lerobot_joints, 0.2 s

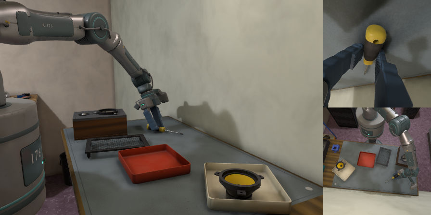R joints -51 79 48 -29 58 111, 568 496 818, 30 -28 -91, 68 73 0, 29. Torso joints 280. Base. Camera 365 -644 1140, 18 96 -19, 98 -19 -2
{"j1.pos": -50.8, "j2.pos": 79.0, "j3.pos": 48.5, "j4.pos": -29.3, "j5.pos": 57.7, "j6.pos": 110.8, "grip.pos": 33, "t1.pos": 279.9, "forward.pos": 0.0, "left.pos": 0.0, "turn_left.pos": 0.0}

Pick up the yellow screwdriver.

{"j1.pos": -50.7, "j2.pos": 77.5, "j3.pos": 49.5, "j4.pos": -29.2, "j5.pos": 58.1, "j6.pos": 110.6, "grip.pos": 1, "t1.pos": 280.0, "forward.pos": 0.0, "left.pos": 0.2, "turn_left.pos": 0.0}
